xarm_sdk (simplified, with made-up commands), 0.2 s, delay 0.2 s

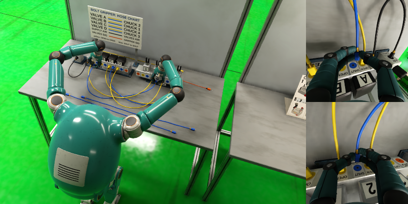R 636 -223 65, 7 22 -97, -4 98 21, 5, tips 0 -11 145, 12 10 146, -12 12 147. L 627 273 75, 12 35 -93, -5 94 35, 6, tips 0 12 144, 12 -9 146, -12 -12 146. Base. Camera -707 -496 1293, 67 14 -73, 29 -95 8
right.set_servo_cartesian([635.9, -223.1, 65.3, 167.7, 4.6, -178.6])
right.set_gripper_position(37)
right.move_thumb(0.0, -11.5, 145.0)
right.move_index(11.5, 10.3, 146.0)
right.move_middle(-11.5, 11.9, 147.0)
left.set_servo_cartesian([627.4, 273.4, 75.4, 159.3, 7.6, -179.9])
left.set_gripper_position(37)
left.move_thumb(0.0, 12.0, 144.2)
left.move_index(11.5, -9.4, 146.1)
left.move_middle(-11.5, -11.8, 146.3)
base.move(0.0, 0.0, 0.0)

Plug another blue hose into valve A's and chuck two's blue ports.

right.set_servo_cartesian([635.7, -223.3, 65.1, 167.7, 4.1, -178.7])
right.set_gripper_position(0)
right.move_thumb(0.0, 8.9, 134.6)
right.move_index(11.5, -4.3, 139.3)
right.move_middle(-11.5, -6.8, 138.8)
left.set_servo_cartesian([637.6, 269.2, 62.6, 158.3, 3.2, -183.1])
left.set_gripper_position(0)
left.move_thumb(0.0, -5.5, 135.1)
left.move_index(11.5, 4.3, 139.9)
left.move_middle(-11.5, 4.4, 139.2)
base.move(0.1, 0.0, 0.0)
